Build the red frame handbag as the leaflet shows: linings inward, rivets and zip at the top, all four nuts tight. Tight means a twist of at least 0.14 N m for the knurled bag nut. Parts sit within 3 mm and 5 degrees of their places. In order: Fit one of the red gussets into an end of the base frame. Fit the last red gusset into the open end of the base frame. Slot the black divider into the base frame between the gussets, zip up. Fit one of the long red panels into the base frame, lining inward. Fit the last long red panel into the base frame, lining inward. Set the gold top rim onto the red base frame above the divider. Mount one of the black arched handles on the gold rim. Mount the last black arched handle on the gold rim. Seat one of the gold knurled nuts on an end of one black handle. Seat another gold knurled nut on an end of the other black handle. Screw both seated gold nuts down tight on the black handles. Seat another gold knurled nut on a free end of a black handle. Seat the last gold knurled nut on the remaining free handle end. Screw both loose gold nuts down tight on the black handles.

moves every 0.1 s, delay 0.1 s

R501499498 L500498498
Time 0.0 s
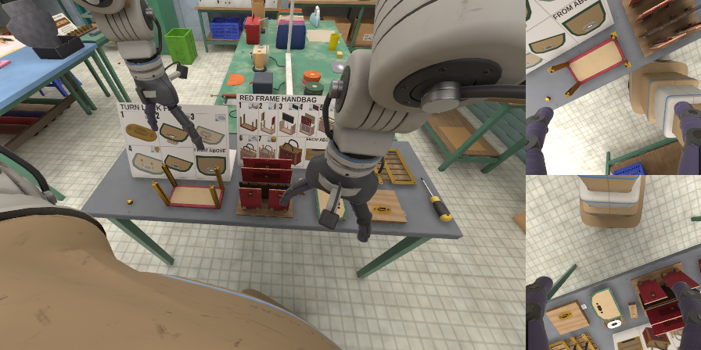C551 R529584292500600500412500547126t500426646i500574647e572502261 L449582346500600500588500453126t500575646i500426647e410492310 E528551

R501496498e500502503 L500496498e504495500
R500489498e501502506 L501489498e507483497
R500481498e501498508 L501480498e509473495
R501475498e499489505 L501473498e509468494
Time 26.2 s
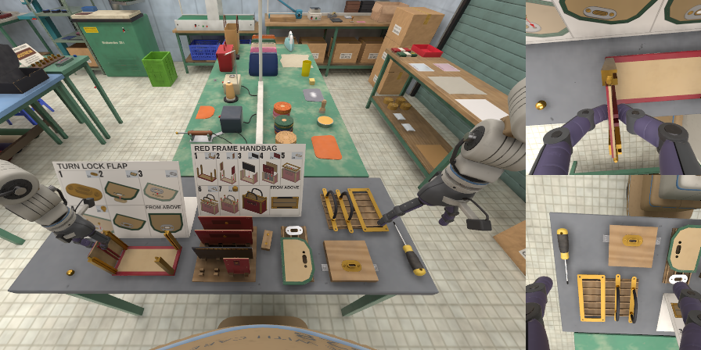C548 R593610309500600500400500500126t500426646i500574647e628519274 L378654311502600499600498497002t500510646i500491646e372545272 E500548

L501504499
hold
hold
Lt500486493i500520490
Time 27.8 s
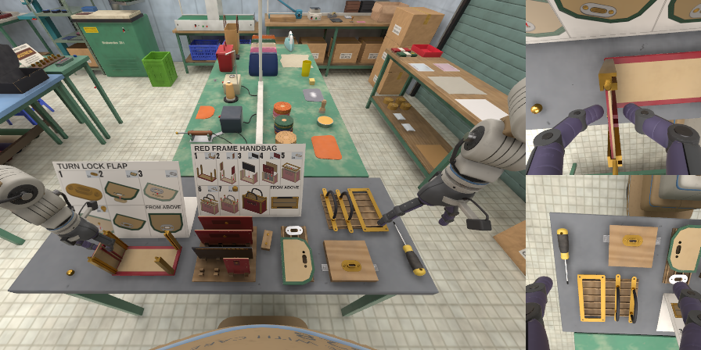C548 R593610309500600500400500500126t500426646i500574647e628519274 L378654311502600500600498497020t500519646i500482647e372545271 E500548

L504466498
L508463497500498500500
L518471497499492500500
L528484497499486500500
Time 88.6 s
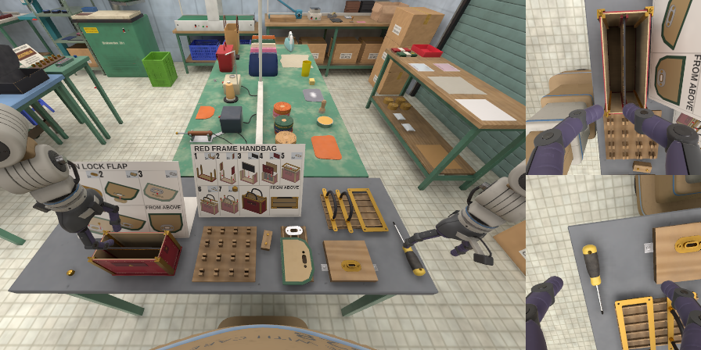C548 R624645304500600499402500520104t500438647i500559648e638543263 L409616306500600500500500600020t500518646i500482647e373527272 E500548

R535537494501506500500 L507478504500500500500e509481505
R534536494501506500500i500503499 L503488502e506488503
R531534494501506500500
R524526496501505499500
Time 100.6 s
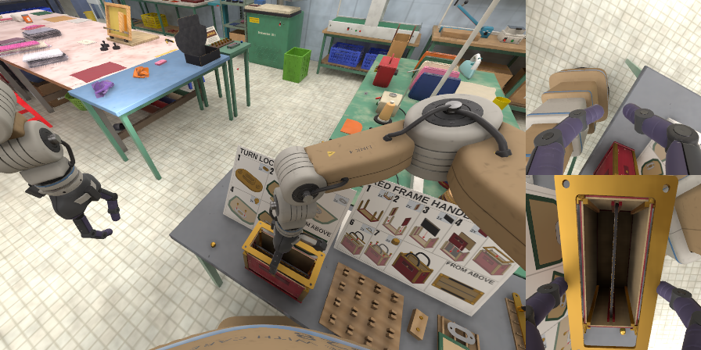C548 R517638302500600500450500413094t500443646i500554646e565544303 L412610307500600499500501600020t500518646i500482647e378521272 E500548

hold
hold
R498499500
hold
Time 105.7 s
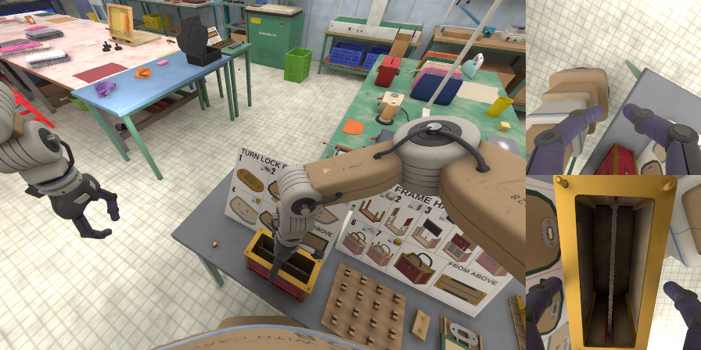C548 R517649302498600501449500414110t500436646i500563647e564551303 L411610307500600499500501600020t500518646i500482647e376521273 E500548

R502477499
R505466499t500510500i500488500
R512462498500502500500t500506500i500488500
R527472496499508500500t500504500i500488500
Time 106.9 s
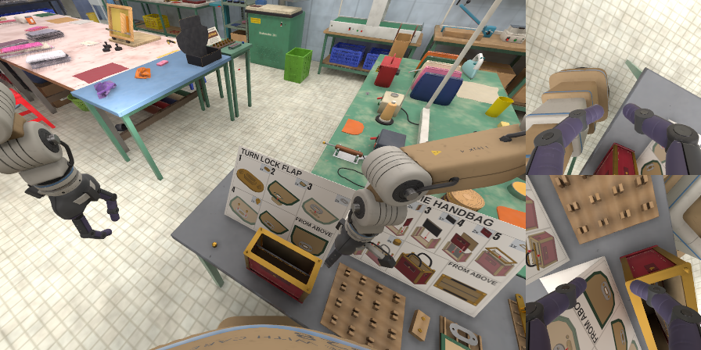C548 R558637298499600500418499443041t500467646i500525647e609543294 L411610307500600499500501600020t500518646i500482647e376521273 E500548

R556505494500517500500t500501499i500495499
R556505494499517499500t500506498i500487496
R556504494499517499500t500503499i500497499
R556504495500516499500t500510498i500491497
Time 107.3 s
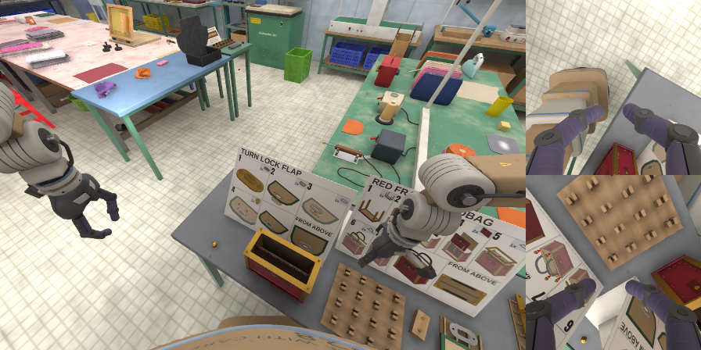C548 R580639296499600500407499464024t500475645i500516645e627544279 L411610308500600499500501600020t500518646i500482647e375521273 E500548

R556505495500516500500t500502501i500506502e530497459
R555505494500516500500t500501500i500499500
R555504495500517499500t500498502i500507503
R554504494500517499500
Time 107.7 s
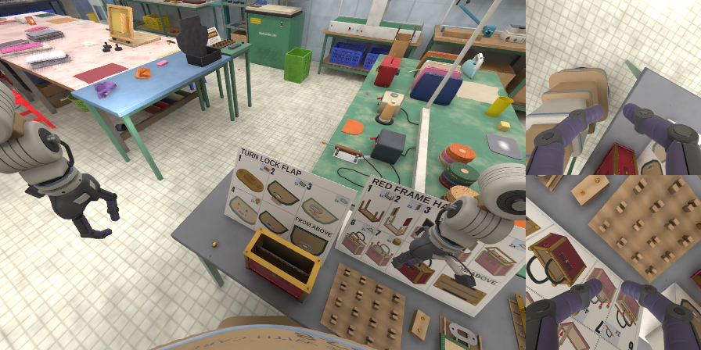C548 R603642294498600500401498487021t500479645i500517645e638543262 L411610308500600499500501600020t500518646i500482647e375521273 E500548

R555504494500517499500i500504501
R555504494500517499500
R553504495500516499500
R552504495500516499500
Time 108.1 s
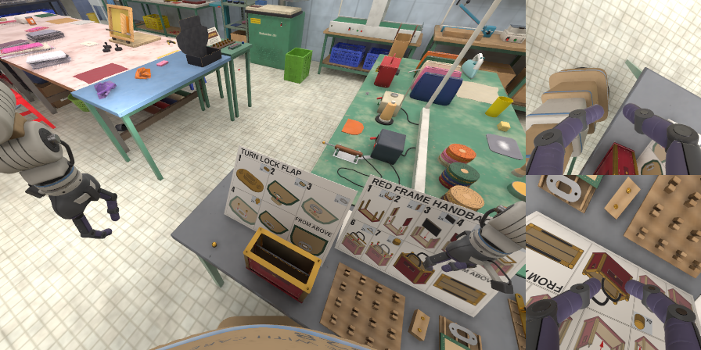C548 R626644292499600500401499512025t500478646i500521646e643544250 L411610308500600499500501600020t500518646i500482647e375521273 E500548

R548504495500515499500
R538503496501512499500
R526501497501508499500
R513499498500504499500
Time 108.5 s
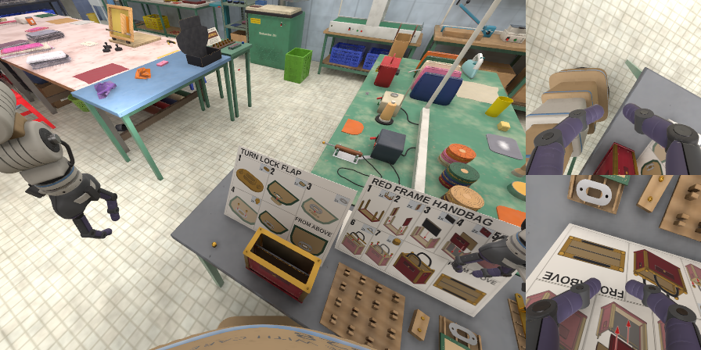C548 R644646291499600500405499530026t500478646i500521646e643544247 L411610308500600499500501600020t500518646i500482647e375521273 E500548

hold
hold
hold
hold
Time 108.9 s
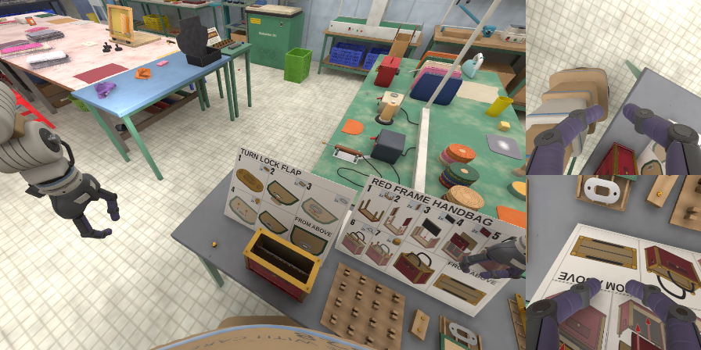C548 R646646291499600500405500532026t500478646i500521646e643544247 L411610308500600499500501600020t500518646i500482647e375521273 E500548

hold
R497498499
hold
hold
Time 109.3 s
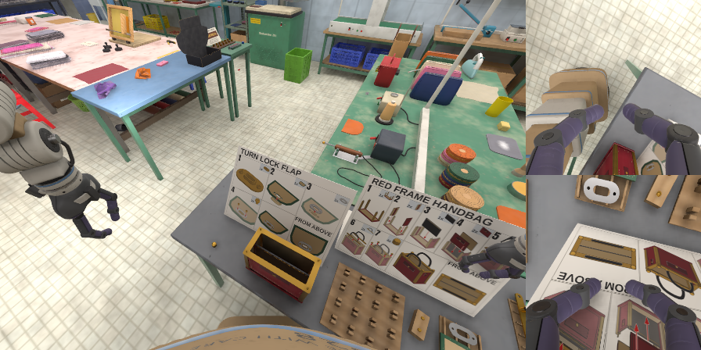C548 R646646291500600500405500532026t500478646i500521646e643544247 L411610308500600499500501600020t500518646i500482647e375521273 E500548

hold
B499497498
B495490492
B490479483
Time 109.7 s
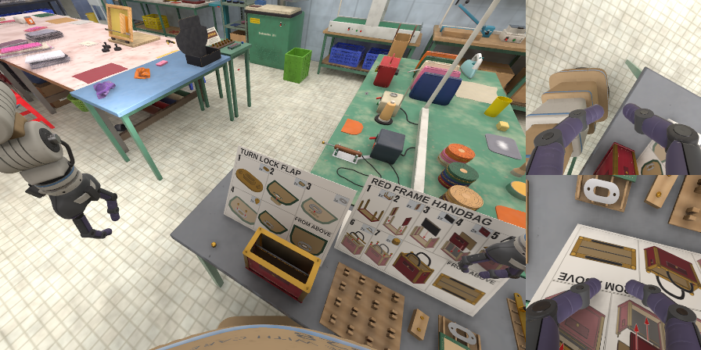C548 R646646291500600500405500532026t500478646i500521646e644544246 L411610308500600499500501600020t500518646i500482647e376521272 E500548

B485468475
B481460469
B479457466
B479456465
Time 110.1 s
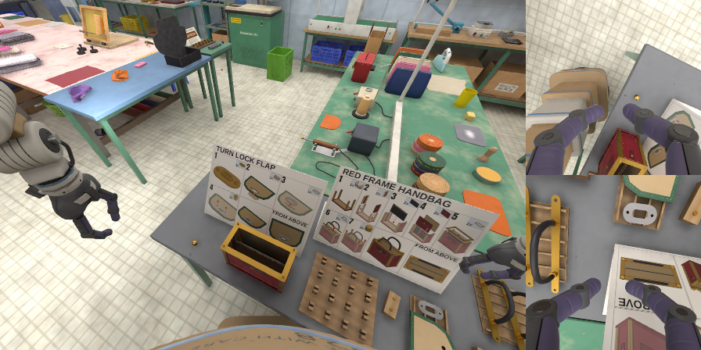C548 R646646290500600500405500532026t500478646i500521646e643544246 L411610307500600500500500600020t500518646i500482647e375521273 E500548

B480458468
B482464472
B487473479
B493484487
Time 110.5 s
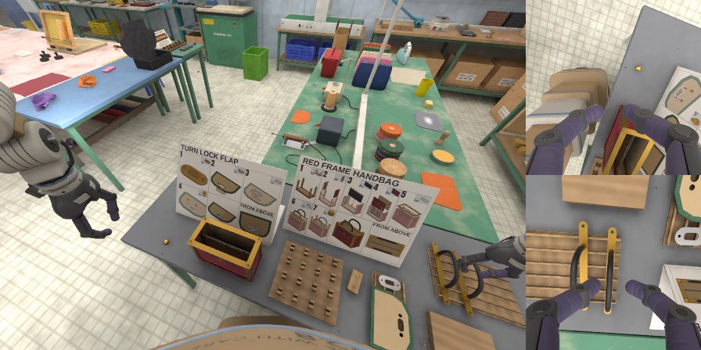C548 R645646291499600500405499532026t500478646i500521646e642544248 L410610308500600499500501600020t500518646i500482647e374522274 E500548

hold
hold
hold
hold
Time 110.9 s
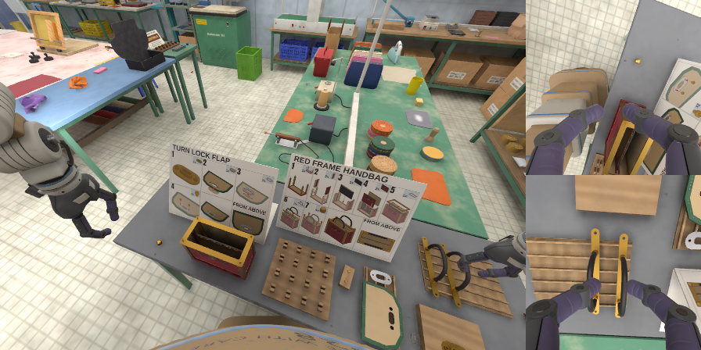C548 R645646291500600500405500532026t500478646i500521646e644544247 L410611308500600499500501600020t500518646i500482647e375522273 E500548

hold
hold
hold
hold
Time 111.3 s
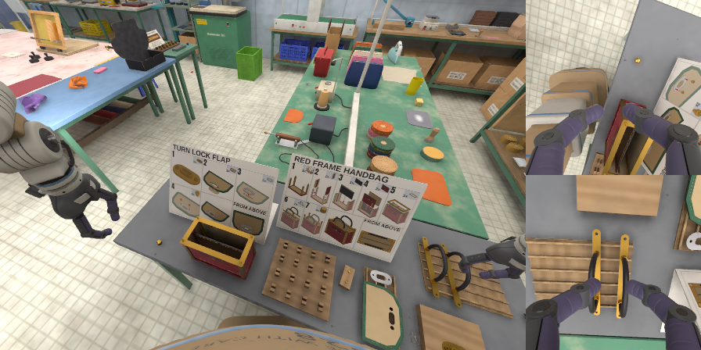C548 R646646291500600500405500532026t500478646i500521646e643544247 L411610308500600500500500600020t500518646i500482647e375521273 E500548

R505500505
R514502511
R522505517
R525506520
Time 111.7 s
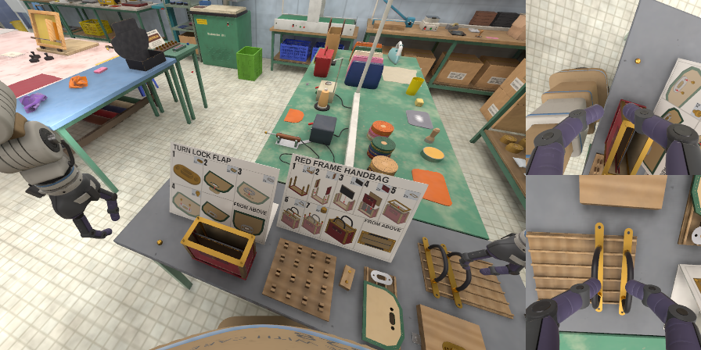C548 R651648295499600500405499532026t500478646i500521646e642545252 L411610308500600499500501600020t500518646i500482647e375521273 E500548

R523505518
R516502513
R508500506
hold
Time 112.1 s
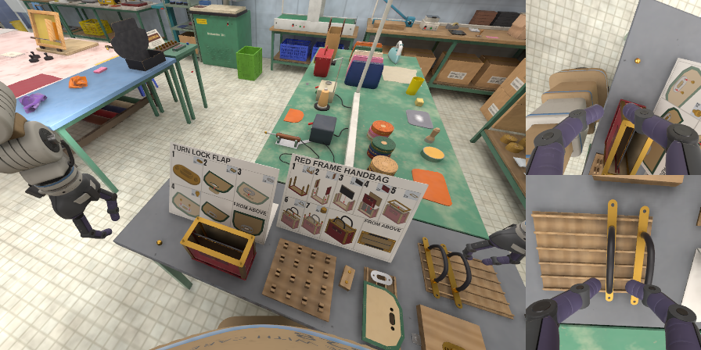C548 R658650301499600500405499532026t500478646i500521646e638548260 L411610308500600499500501600020t500518646i500482647e375521273 E500548

hold
hold
R499507497501500499500
R499515495
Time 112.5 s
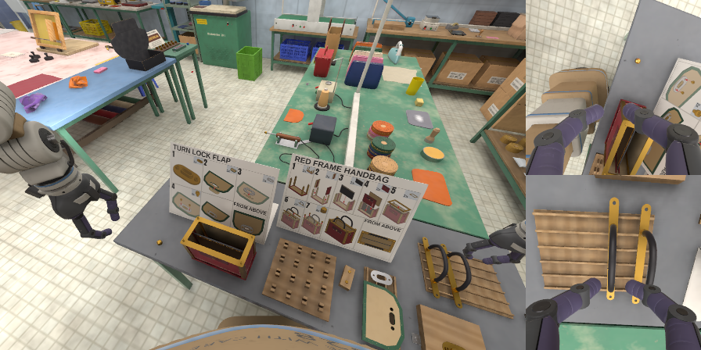C548 R658651301500600500405500532026t500478646i500521646e638548260 L411610308500600499500501600020t500518646i500482647e375521273 E500548

R499519495500500499500
R499519497
R499516498
R498512499
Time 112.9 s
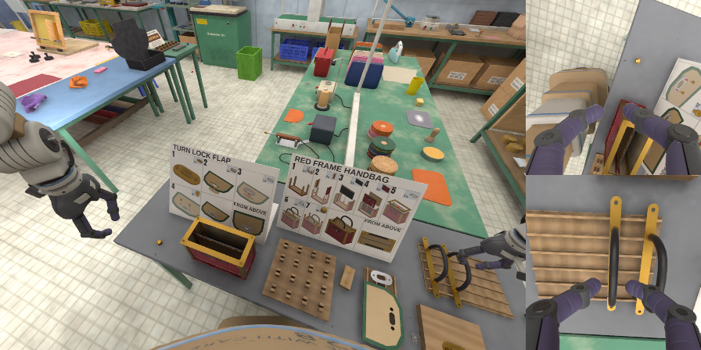C548 R658659300500600500405500532026t500478646i500521646e637553263 L411610308500600499500501600020t500518646i500482647e375521273 E500548

R499506499
hold
hold
hold
hold
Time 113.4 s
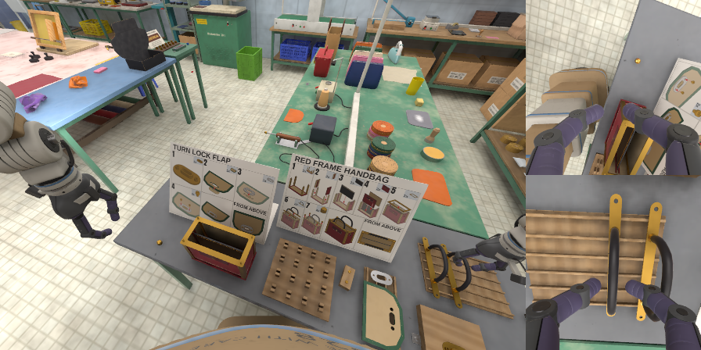C548 R658661300501600500405501532026t500478646i500521646e636554263 L411610308500600499500501600020t500518646i500482647e375521273 E500548

hold
R500497499
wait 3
Rt500506500i500495500
hold
Rt500506500
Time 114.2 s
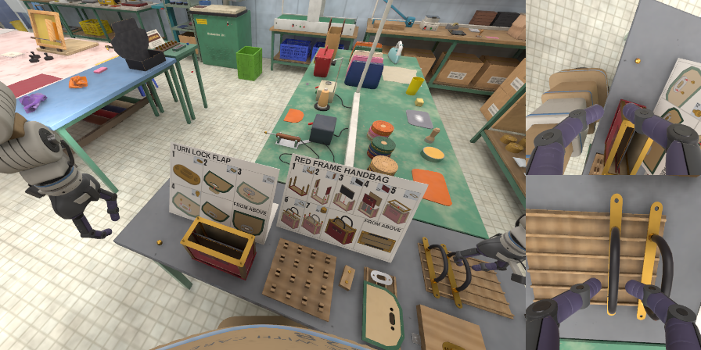C548 R659661300501600500405501532021t500481646i500519646e636554263 L411610308500600499500501600020t500518646i500482647e375521273 E500548

Rt500506500i500495500
Rt500506500i500495500
Rt500506500i500495500
Ri500498500
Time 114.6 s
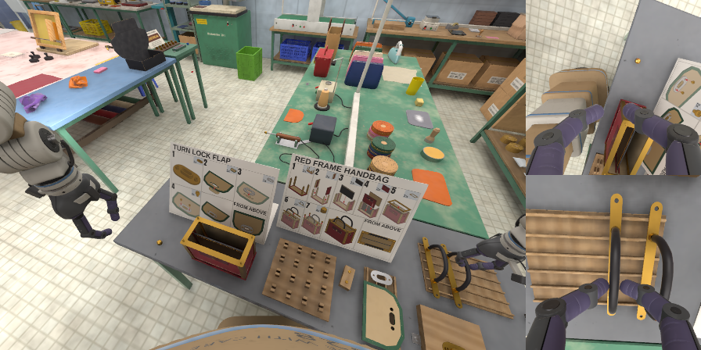C548 R659661300501600500405501532009t500488647i500514647e636554263 L411610308500600499500501600020t500518646i500482647e375521273 E500548

Rt500507497i500490496
Rt500513493i500479490
Rt500519489i500471484
Rt500518490
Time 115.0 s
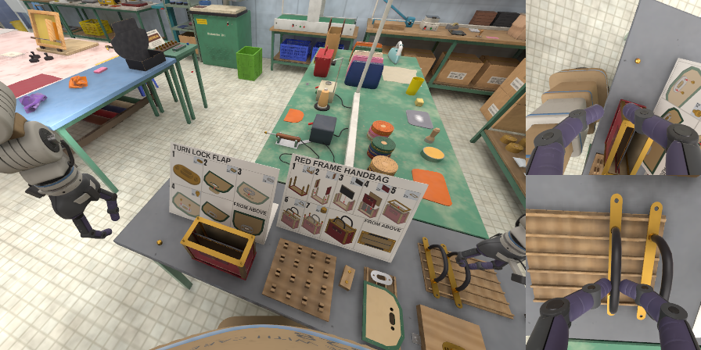C548 R659661300501600500405501532005t500491646i500513646e636554263 L411610308500600499500501600020t500518646i500482647e375521273 E500548

hold
hold
R499487499
R499474499
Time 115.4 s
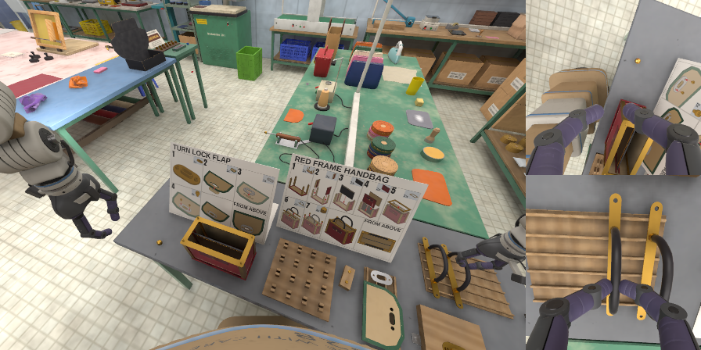C548 R659661300501600500405501532005t500491645i500513646e637553263 L411610308500600499500501600020t500518646i500482647e375521273 E500548

R499462498
R498455498
R493452496500498500500
R484457492500496500500
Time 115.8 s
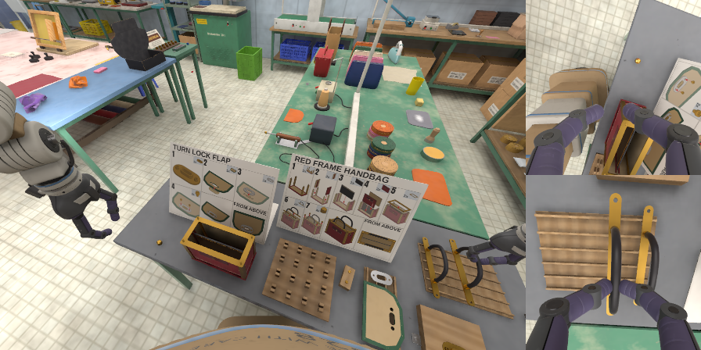C548 R658645300501600501405501532005t500491645i500513646e641545255 L411610308500600499500501600020t500518646i500482647e375521273 E500548

R469470486499492500500
R455483481499487500500
R446492481499484501500
R443494487500484501500
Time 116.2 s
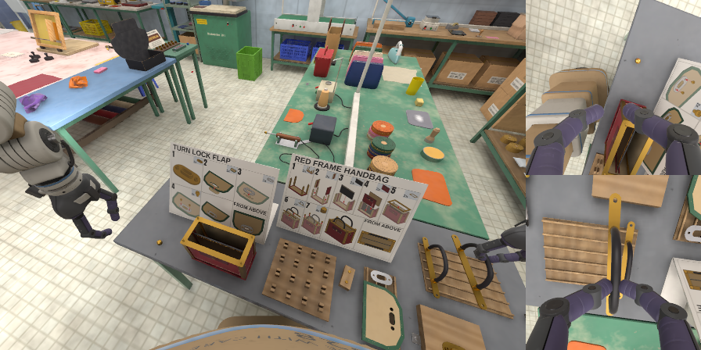C548 R645635294502600501402502519005t500491645i500513646e644542245 L411610308500600499500501600020t500518646i500482647e375521273 E500548

R441494495499484501500
R441494503499484501500e495496525
R440494507499484501500e491494535 Le501499501
R441494509500485501500e488494539
